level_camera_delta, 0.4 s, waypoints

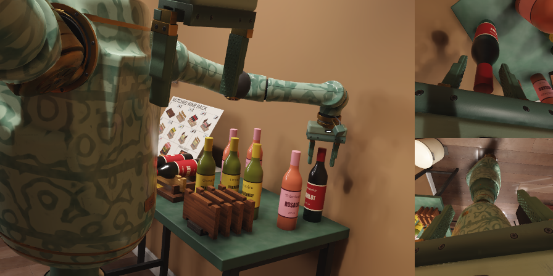R -7 44 484, -7 99 14, -63 7 -78, 110. L 381 300 1269, 2 99 17, -99 0 12, 56. Base. Camera 495, 2 20 98, 100 -9 0

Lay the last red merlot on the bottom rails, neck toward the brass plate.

R500500500 L500500499500499500460 B500500500
